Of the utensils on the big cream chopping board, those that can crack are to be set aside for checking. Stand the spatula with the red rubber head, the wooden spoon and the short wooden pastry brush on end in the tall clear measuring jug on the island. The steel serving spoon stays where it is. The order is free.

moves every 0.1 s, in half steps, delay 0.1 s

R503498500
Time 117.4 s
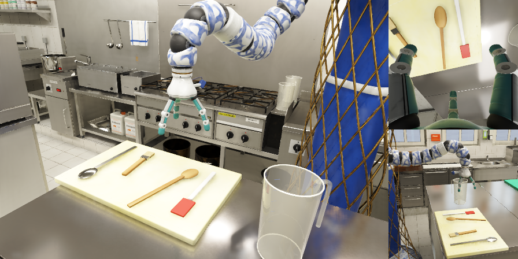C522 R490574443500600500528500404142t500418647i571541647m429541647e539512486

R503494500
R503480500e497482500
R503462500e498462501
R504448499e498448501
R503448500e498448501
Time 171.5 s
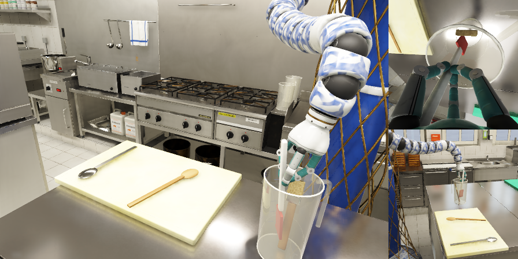C522 R558587387472596502543515411008t500484646i501501644m485510647e586506450

R499534498
R500520500
R500510503
Rt500503498i501501501m503495498
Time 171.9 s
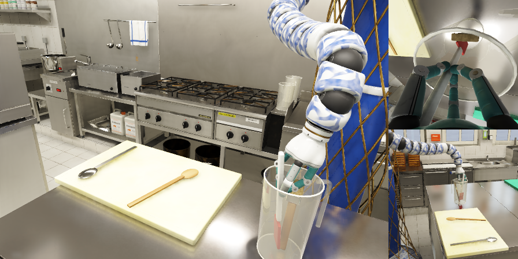C522 R558593387472596502542514410008t500484646i501501644m485510647e585509449

hold
R501498502
hold
Rt500503499m503497499
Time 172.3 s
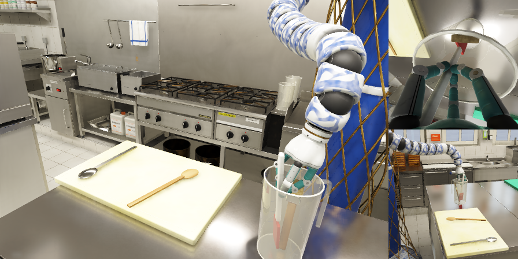C522 R558594387472596502542514410009t500484646i502501645m485510647e585510450

Rt500501500m501499500
R501498502t500499500i501500500m499501500
Rt500497500i503502500m497501500
Rt500495500i505503500m495502500
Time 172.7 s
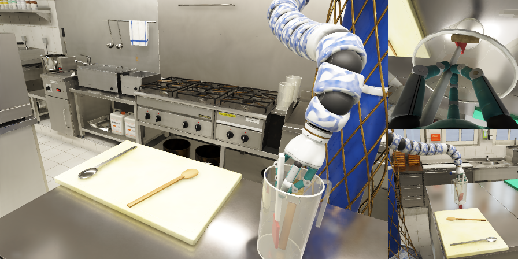C522 R558594387472596502542514410010t500483646i502501645m484511647e585510450

Rt500492500i515509501m494502499
Rt500495500i515508502m497501499
Rt500499500i512507502m499499499
Rm501499500
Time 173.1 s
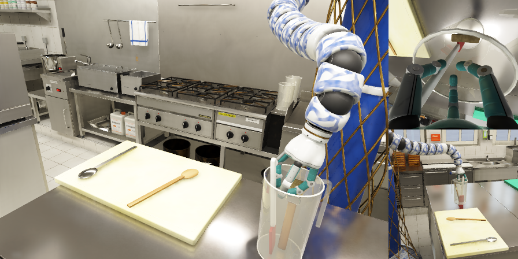C522 R558594387472596502542514410028t500476646i515509646m479513646e585510450

hold
hold
R501484502
R503468500i501500500
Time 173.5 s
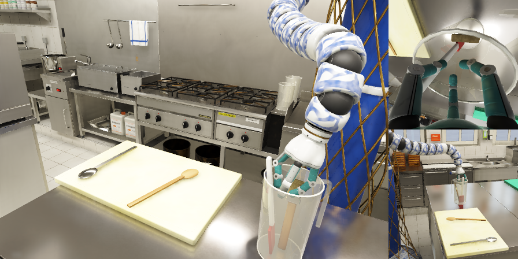C522 R558594387472596502542514410030t500477646i519511646m480512647e585510450

R504448502
R506434501e512476509
R510416500
R512406503500498500500t500494500i505503500m495503500
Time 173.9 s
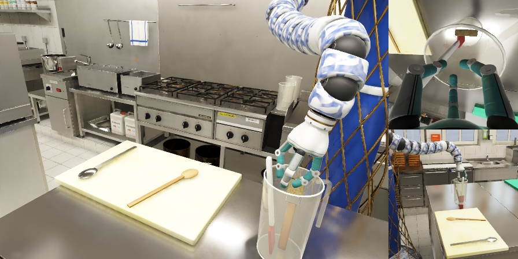C522 R558585386472596501542513410030t500477646i520511646m480512647e586507451

R510406513501492502500
R497416522500486503500
R486444534501480504500e511484540
R474470538501478504500i501501500e519508544
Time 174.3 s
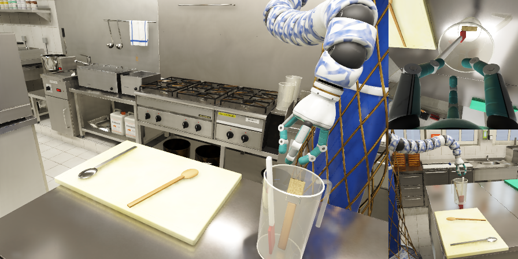C522 R558569389471596499547513413041t500471646i524514646m476514647e588500454

R470488539502476506500e531524542
R467494539501476507500e540530538
R467496539501476507500e552536530
R466500544501476507500e555538525
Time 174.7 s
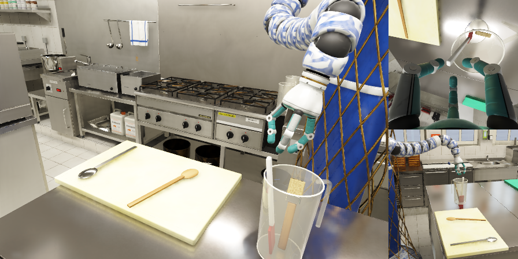C522 R553566395468595494559515421042t500471646i525514647m475514647e593502461

R465502546501476507500e553536525
R461508551502474509500e548534529
R455508556501472512500e545530531
R450512562501468514500
